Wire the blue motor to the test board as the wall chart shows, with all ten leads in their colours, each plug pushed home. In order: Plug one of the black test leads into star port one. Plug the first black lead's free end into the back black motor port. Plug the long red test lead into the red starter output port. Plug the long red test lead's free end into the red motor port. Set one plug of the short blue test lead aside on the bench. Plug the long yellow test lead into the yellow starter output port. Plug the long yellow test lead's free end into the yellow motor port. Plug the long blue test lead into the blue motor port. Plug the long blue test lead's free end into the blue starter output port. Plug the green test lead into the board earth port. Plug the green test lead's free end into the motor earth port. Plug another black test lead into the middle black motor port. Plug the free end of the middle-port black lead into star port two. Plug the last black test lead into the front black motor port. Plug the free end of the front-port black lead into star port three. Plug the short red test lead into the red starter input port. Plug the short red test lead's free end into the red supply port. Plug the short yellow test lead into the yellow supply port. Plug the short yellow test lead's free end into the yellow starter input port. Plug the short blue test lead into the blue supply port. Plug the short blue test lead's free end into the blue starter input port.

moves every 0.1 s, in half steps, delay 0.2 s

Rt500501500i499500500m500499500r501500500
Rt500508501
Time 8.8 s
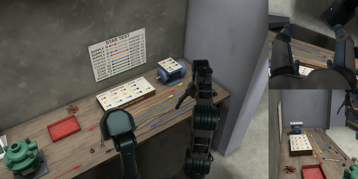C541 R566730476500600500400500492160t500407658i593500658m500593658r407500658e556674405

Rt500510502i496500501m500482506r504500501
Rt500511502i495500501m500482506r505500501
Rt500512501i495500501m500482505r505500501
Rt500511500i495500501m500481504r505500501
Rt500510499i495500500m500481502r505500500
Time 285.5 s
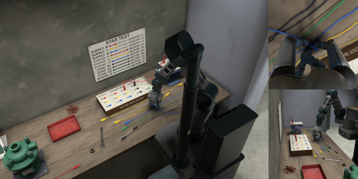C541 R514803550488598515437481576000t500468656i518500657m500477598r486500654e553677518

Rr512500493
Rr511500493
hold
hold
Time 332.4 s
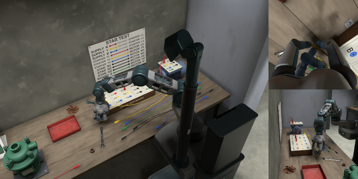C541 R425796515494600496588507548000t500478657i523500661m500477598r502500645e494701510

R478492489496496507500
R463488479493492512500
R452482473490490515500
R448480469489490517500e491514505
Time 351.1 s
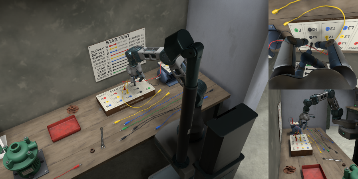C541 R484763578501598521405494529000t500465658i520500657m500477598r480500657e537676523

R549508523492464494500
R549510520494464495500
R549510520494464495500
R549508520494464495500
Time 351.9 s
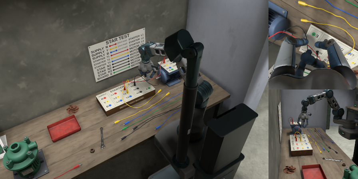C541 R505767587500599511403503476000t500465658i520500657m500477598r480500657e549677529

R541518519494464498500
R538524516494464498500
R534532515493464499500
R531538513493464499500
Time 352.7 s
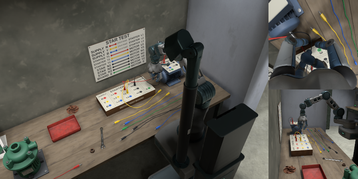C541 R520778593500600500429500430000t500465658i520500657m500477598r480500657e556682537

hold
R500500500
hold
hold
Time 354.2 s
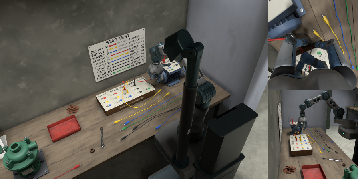C541 R522780594500600500433500426000t500465658i520500657m500477598r462500657e556683539

hold
hold
hold
R508508491498502493500
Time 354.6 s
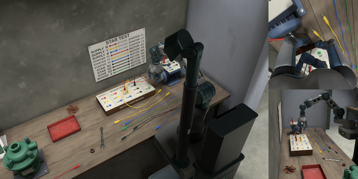C541 R522780594500600500433500426000t500465658i520500657m500477598r450500657e556683539

R517516483496506486500
R527528473495510475500
R537536465494512469500
R535542464494512469500e465522502
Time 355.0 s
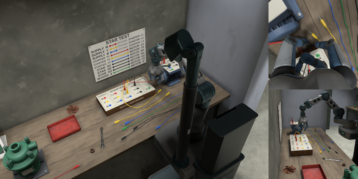C541 R524783591507600498431503428000t500465658i520500657m500477598r449500657e555683539

R531546469496510473500e464530509
R518546481498506483500e470526511
R506544492499502492500e481522510
R501536498e489520509
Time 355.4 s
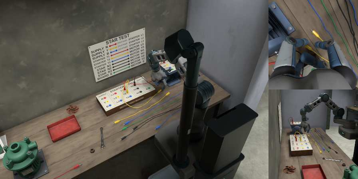C541 R532792585526596493427515433000t500465658i520500657m500477598r449500657e548687539

R500530500
R498524499
R500516500
R505508497
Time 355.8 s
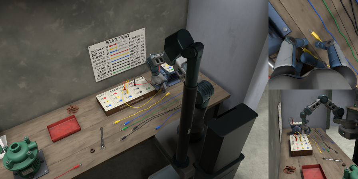C541 R532799584528596493427517434000t500465658i520500657m500477598r449500657e545692542

R508504494
R511500491
R513500487
R516500487
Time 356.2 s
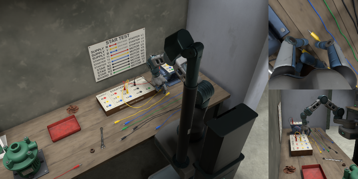C541 R533801583528596493427517434000t500465658i520500657m500477598r449500657e545693542

R516500487
R516500487
R513498487
R513496487
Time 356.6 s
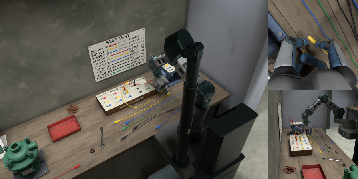C541 R537801580528596493427517433000t500465658i520500657m500477598r449500657e547691541

R511490491
R505476497
R496464505500500503500
R478452513502502510500
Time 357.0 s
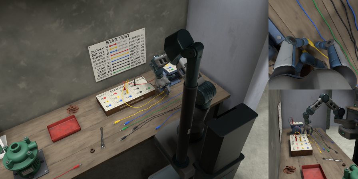C541 R539799578528596493427517433000t500465658i520500657m500477598r449500657e549689539

R461444522505502519500
R446440530507502529500
R442442532509502533500
R453456526505502528500
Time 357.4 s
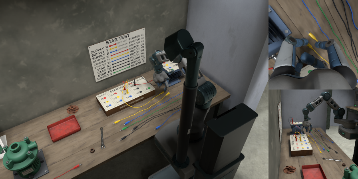C541 R533789582518598496425511434000t500465658i520500657m500477598r449500657e553684536

R467470517503502518500
R482486509501500511500
R492496504501500506500
R500500500
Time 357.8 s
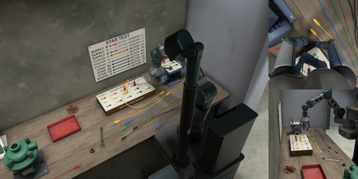C541 R523780587501600500423501436000t500465658i520500657m500477598r449500657e558680535

hold
Rr512500500
Rr507500503
Rr507500502
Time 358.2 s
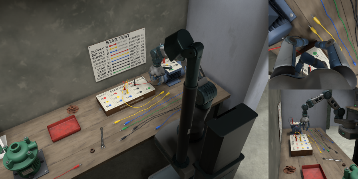C541 R523780587500600500423500436000t500465658i520500657m500477598r449500657e558680535

Rr507500502
Rr509500501
Rr510500500
Rr511500499
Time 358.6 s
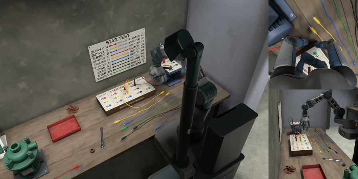C541 R523780587500600500423500436000t500465658i520500657m500477598r460500660e558680535

Rr512500498
Rr512500498
Rr509500498
hold
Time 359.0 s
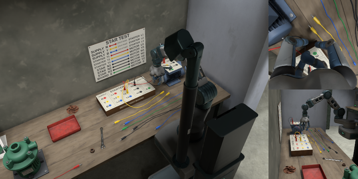C541 R523780587500600500423500436000t500465658i520500657m500477598r473500659e558680535

hold
R510520498503500497500e501508498
R522544495504500495500e502514501
R536570491505498494500e502520504
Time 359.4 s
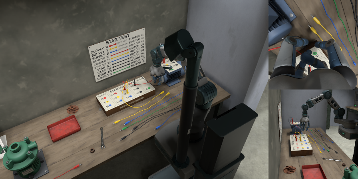C541 R523781587500600500423500436000t500465658i520500657m500477598r479500657e558680535

R543584489506498492500
R533578491507498495500
R518560497505500497500
R507538498
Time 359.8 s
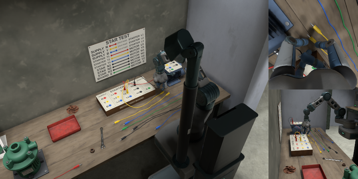C541 R531796585505600503424506435000t500465658i520500657m500477598r480500657e558684536

R501524498
R500516500
R499512502
R498508499
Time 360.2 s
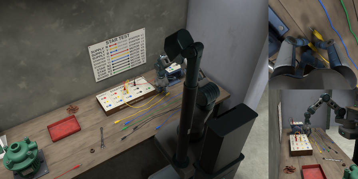C541 R532804585506600505424508435000t500465658i520500657m500477598r480500657e557688538

Rt500499500
Rt500498500
Rt500498501
hold
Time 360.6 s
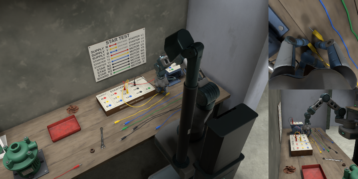C541 R532804585506600506424509436000t500466657i520500657m500477598r480500657e556688538

Rt500499502
Ri500500501r501500500
Rt500500501i494500500r507500500
Ri493500500r513500494
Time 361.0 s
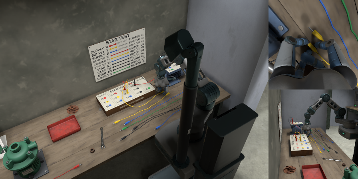C541 R532804585506600506424508435000t500463659i520500657m500477598r480500657e556688538

Rt500500499i493500500r512500495
Rt500501498i493500500
Rt500501497
Rt500500499
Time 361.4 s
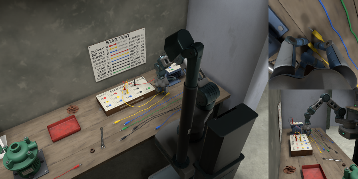C541 R533804585506600505424508435000t500463659i516500658m500477598r487500655e556688538

Ri494500497
Rt500499501i497500497
Rt500500501i500500498
Ri501500498
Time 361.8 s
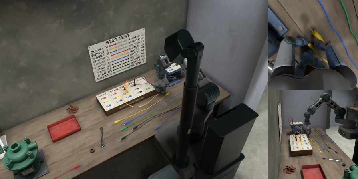C541 R533804585506600505424508435000t500464657i515500659m500477598r487500655e556688538

Ri500500498
Ri499500498
Ri497500499
Ri495500500r512500494
